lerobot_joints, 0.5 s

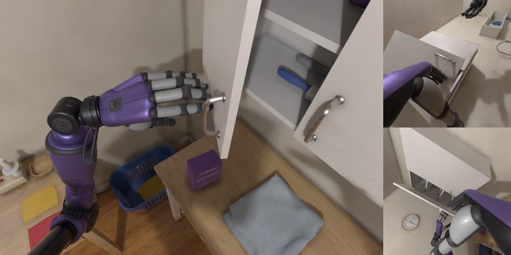R joints 64 39 -22 137 -102 51 -61, 487 -35 1612, -27 96 11, 96 28 -6, 168, tips 26 -19 216, 37 182 218, 7 183 219, -22 184 213, -49 181 180. L joints 27 34 35 125 80 -73 -39, 693 550 1401, 86 -18 -48, -30 57 -76, 167, tips 27 14 217, 37 -180 219, 7 -178 220, -22 -179 213, -49 -178 182. Torso joints 531. Camera 448 161 1919, 35 51 -79, 81 -58 -1
{"right_j1.pos": 63.5, "right_j2.pos": 38.5, "right_j3.pos": -22.1, "right_j4.pos": 136.9, "right_j5.pos": -101.9, "right_j6.pos": 51.1, "right_j7.pos": -61.0, "right_grip.pos": 100, "right_thumb_x.pos": 26.2, "right_thumb_y.pos": -18.5, "right_thumb_z.pos": 216.2, "right_index_x.pos": 36.9, "right_index_y.pos": 182.3, "right_index_z.pos": 218.3, "right_middle_x.pos": 7.0, "right_middle_y.pos": 183.1, "right_middle_z.pos": 219.3, "right_ring_x.pos": -21.9, "right_ring_y.pos": 183.8, "right_ring_z.pos": 212.8, "right_little_x.pos": -49.1, "right_little_y.pos": 180.7, "right_little_z.pos": 180.0, "left_j1.pos": 26.6, "left_j2.pos": 33.7, "left_j3.pos": 35.4, "left_j4.pos": 124.9, "left_j5.pos": 79.7, "left_j6.pos": -72.8, "left_j7.pos": -39.2, "left_grip.pos": 99, "left_thumb_x.pos": 26.8, "left_thumb_y.pos": 14.4, "left_thumb_z.pos": 217.4, "left_index_x.pos": 36.7, "left_index_y.pos": -179.6, "left_index_z.pos": 219.2, "left_middle_x.pos": 7.0, "left_middle_y.pos": -177.8, "left_middle_z.pos": 219.6, "left_ring_x.pos": -22.0, "left_ring_y.pos": -178.9, "left_ring_z.pos": 213.1, "left_little_x.pos": -48.6, "left_little_y.pos": -177.5, "left_little_z.pos": 181.7, "t1.pos": 531.0}

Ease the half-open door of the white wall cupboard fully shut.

{"right_j1.pos": 63.6, "right_j2.pos": 38.5, "right_j3.pos": -22.1, "right_j4.pos": 136.8, "right_j5.pos": -101.8, "right_j6.pos": 51.1, "right_j7.pos": -61.1, "right_grip.pos": 100, "right_thumb_x.pos": 26.1, "right_thumb_y.pos": -18.5, "right_thumb_z.pos": 216.2, "right_index_x.pos": 36.9, "right_index_y.pos": 182.3, "right_index_z.pos": 218.3, "right_middle_x.pos": 6.9, "right_middle_y.pos": 183.1, "right_middle_z.pos": 219.3, "right_ring_x.pos": -22.0, "right_ring_y.pos": 183.8, "right_ring_z.pos": 212.8, "right_little_x.pos": -49.1, "right_little_y.pos": 180.7, "right_little_z.pos": 180.0, "left_j1.pos": 29.8, "left_j2.pos": 31.8, "left_j3.pos": 29.2, "left_j4.pos": 122.6, "left_j5.pos": 75.2, "left_j6.pos": -69.8, "left_j7.pos": -40.1, "left_grip.pos": 97, "left_thumb_x.pos": 26.7, "left_thumb_y.pos": 14.5, "left_thumb_z.pos": 217.6, "left_index_x.pos": 36.7, "left_index_y.pos": -178.1, "left_index_z.pos": 219.0, "left_middle_x.pos": 7.1, "left_middle_y.pos": -177.5, "left_middle_z.pos": 219.6, "left_ring_x.pos": -22.0, "left_ring_y.pos": -179.0, "left_ring_z.pos": 213.1, "left_little_x.pos": -49.4, "left_little_y.pos": -178.2, "left_little_z.pos": 180.9, "t1.pos": 530.8}
